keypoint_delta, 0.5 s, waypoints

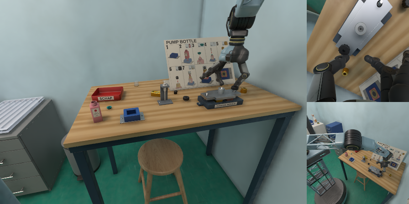R 360 261 693, 0 100 0, -74 0 67, 44, tips 0 -37 177, 30 124 157, 0 29 178, -30 123 159. Base. Camera 338, -2 45 89, 100 4 0

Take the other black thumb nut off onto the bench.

R466500456496500502506501494t500506499i500500500m500500500r500503497 B500500500
